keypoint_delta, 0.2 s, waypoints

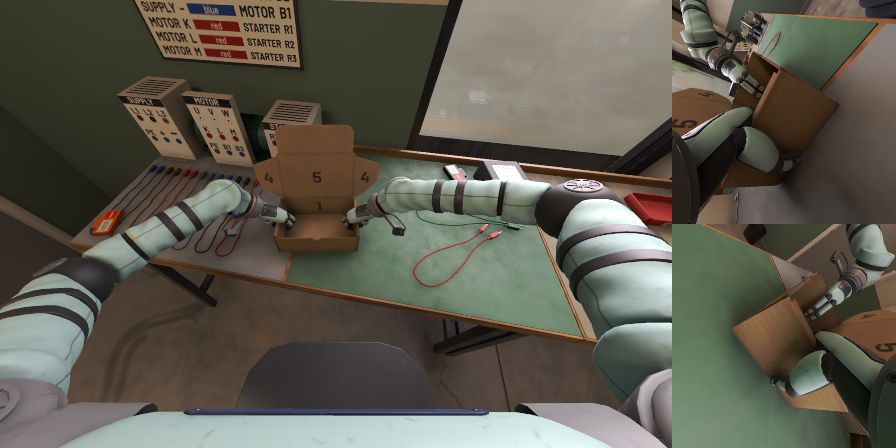R 58 562 402, 0 97 24, -100 0 0, 4, tips 12 32 103, 18 48 104, 3 49 104. L -160 561 402, 5 97 24, -100 5 0, 13, tips 13 -26 104, 18 -52 105, 4 -52 106. Base. Head 0 50. Camera 1430, 0 81 59, 100 0 0

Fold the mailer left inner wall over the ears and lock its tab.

R500502500504499500495499500t500499500i499501500m500501500 L500502499497501500506501500t500502500i500497500m500498500
